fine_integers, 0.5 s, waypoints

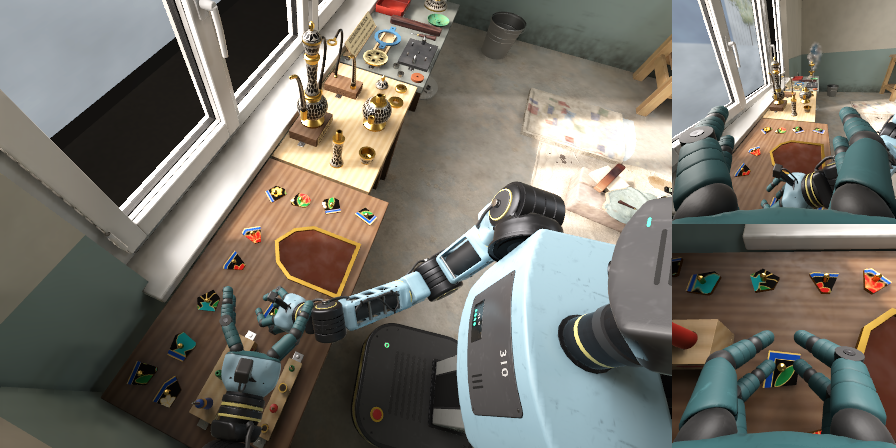R 531 -35 58, 72 -13 -69, -17 -98 1, 20, tips 19 -18 131, 19 18 131, -19 18 131, -19 -18 131. L 475 22 339, 10 -99 -7, -99 -9 -8, 112, tips 19 66 131, 19 -66 131, -19 -66 131, -19 66 131. Base. Camera 362 142 869, 7 -49 -87, -97 -23 6
53145,-3538,5767,28090,-2417,12105,1963,1858,-1768,13124,1857,1814,13135,-1857,1814,13135,-1857,-1808,13084,47493,2173,33933,12996,-12734,13019,11170,1859,6612,13103,1857,-6616,13100,-1857,-6616,13100,-1857,6616,13100,0,0,0

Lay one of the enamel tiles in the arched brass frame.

53329,-3229,2928,28092,-2415,12124,1834,1858,-1626,13078,1857,1764,13137,-1857,1764,13137,-1857,-1742,13087,47495,2169,33930,12994,-12745,13024,11170,1859,6612,13103,1857,-6616,13100,-1857,-6616,13100,-1857,6616,13100,0,0,0
